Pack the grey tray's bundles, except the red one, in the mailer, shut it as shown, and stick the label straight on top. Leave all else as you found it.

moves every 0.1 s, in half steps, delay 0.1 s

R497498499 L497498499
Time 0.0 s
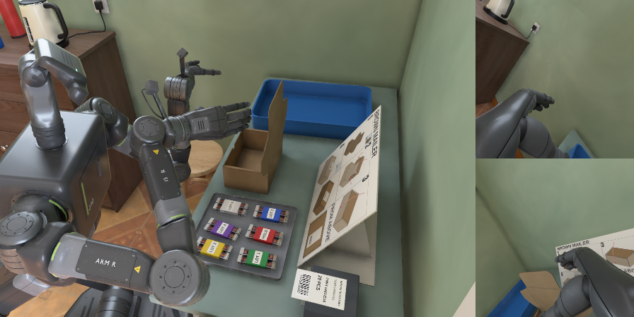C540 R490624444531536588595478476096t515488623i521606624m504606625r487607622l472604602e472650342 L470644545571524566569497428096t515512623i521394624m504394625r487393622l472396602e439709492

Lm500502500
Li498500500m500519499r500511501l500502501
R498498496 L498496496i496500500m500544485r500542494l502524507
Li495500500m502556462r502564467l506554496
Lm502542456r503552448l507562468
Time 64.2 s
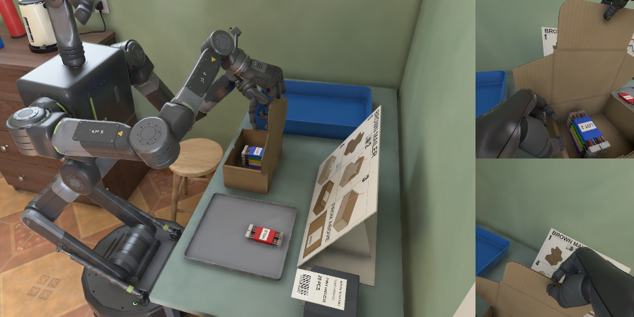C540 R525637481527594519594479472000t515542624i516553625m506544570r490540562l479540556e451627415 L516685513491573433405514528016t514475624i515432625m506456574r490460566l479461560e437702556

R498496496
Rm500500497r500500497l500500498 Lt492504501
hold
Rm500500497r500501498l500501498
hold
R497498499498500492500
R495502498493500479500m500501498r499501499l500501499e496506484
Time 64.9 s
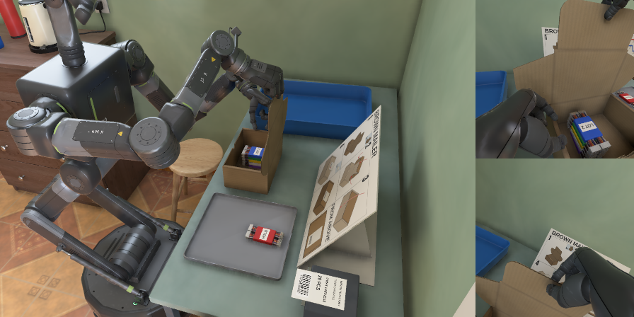C540 R525637480527594519594479472000t516542624i516553625m506544565r490540558l479541552e451627415 L516685513491573433405514528015t515475625i515432625m506456574r490460566l479461560e437702556

R491504500492500471500 Lt492504499
R486506503491500469500
R482508505492500471500r500501499
R478510505492500471500
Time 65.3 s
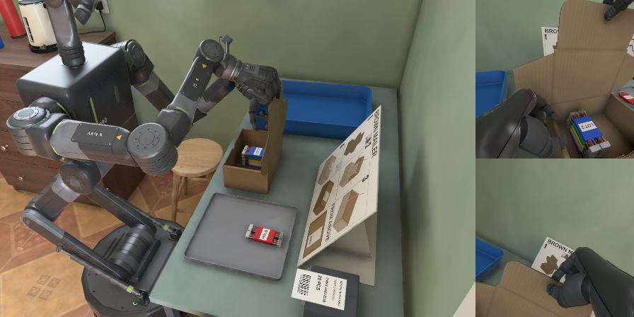C540 R524637481545588514588460473000t516542623i516553625m506545563r490541557l478542552e450630412 L516685513491573433405514528015t515475624i515432625m506456574r490460566l479461560e437702556

R474512507491500469500
R474514507489500470500e496514488
R474518507489500470500e496514493
R474524507489500470500e497520495 Lt493505500
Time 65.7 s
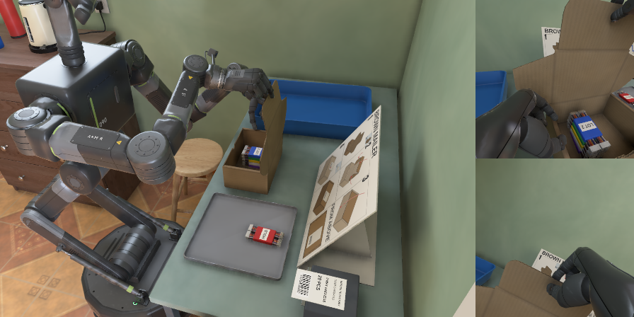C540 R519638482564577508576439477000t516543623i516554625m506545563r490542556l478542551e450633409 L515685513491573433405514528015t515474624i515432625m506456574r490460566l479461560e437702556

R472530507491500469500t503530484r500501499e496524497
R474534507491500469500 L499508498
R478540505491500473500
R482550505491500478500t503528485 L499508498t493506501
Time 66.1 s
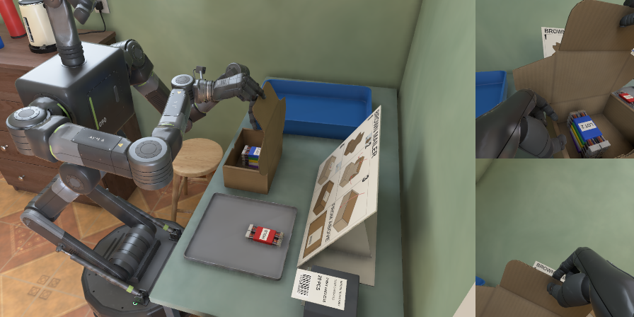C540 R513640484581559503558421482000t516544623i516555626m506545563r490543556l478542551e449637408 L515685513491573433405514528015t515474624i515432625m506456574r490460566l479461560e436701556

R486554503493502481500
R486554503493502481500e498528510
R487550502494500485500t502515494i504481492e500522509
R494542501495500491500t500501499i500501500
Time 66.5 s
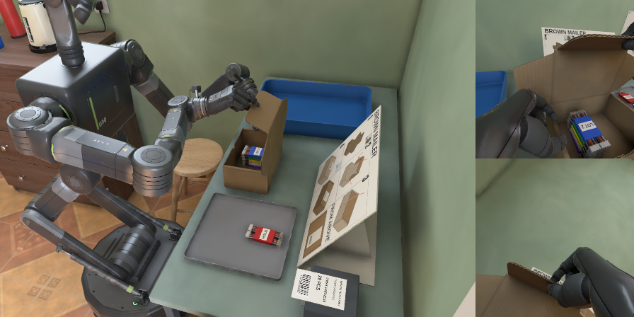C540 R509649485590544500544411486000t515542623i516554626m506545563r490543556l478542551e448643410 L515685513491573433405514528015t516474624i515432625m506456574r490460566l479461560e436701556

R499536498497500495500t501501499i500502500
R499534498498500496500t501501499i500503500
R501536497498502496500t501500499i500501499 Lt493507500
R502536499498502496500t500499500i500500499
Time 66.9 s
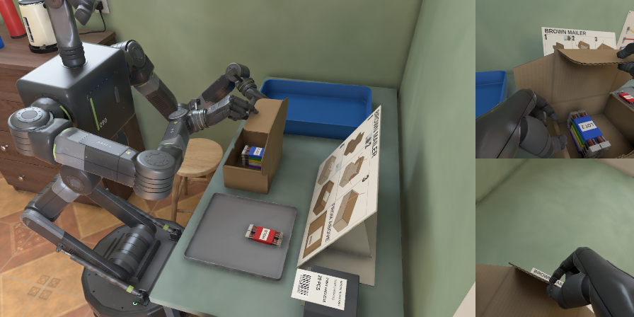C540 R508657486593538500538408488000t515540624i516559626m507545563r490543556l478542551e448649411 L515685513491573433405514528015t516474625i515432625m506456574r490460566l479461560e437702556

R507540496498500496500t500491500i499505499m500499504r500499504l501498502e488536504
R516548492t500484501i499510499l501498503e484544499
R514540493499502503500t500484501i499510499m500499508r500498507l500498506
R503518496501502506500t500492501r500499504l500499505
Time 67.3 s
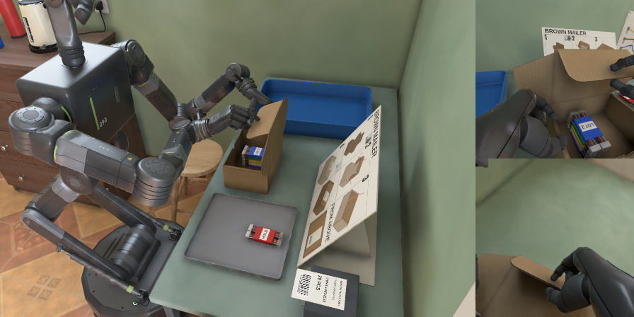C540 R509664485594535500535407489007t515533624i515566626m507544566r490542558l479540553e446655411 L516685513491573433405514528015t516475624i515432625m506456574r490460566l479461560e437702556

R486492503504500512500t500499500i500501499m500500506
R470472507506500520500i500498499m500500504r500500502
R458462510507500523500i500496500r500500502l500500502 L499492507t492506501
R452460511507500523500i500495500r500500502e508486507 L505464522
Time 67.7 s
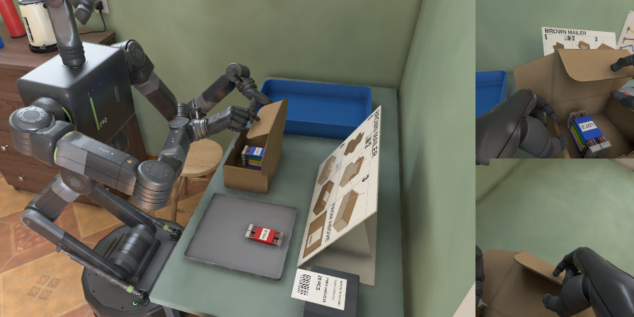C540 R507664486590543500543411487019t515525624i515574625m507543573r490541563l478539558e445655411 L516685513491573433405514528016t516475624i515432625m506456574r490460566l479461560e437702556

R469480509506498524500i501494500r500500502e505488502 L516446544499500503500t497502501
R497510504503490528500i501494500e496496488 L525448566497500504500t504496500
R520532499503486528500l501500500e491500473 L530460577496502506500t506495499
R528540497504484529500i500496500 L533464577496502506500t505496499
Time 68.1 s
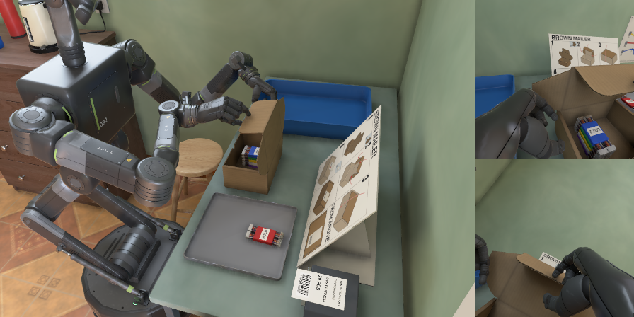C540 R501661488580560505559421485016t515525624i515570625m507543574r490541565l478539559e446654410 L519676522489573432405512528020t510479625i515432625m506456574r490460566l479461560e444697561

R528540497504484529500i500496500 L546466559498500505500
R526542498504484529500 L566474523497500504500t501499500
R526542498504482529500 L570484484
R529544496505482531500e497490481 L565494460
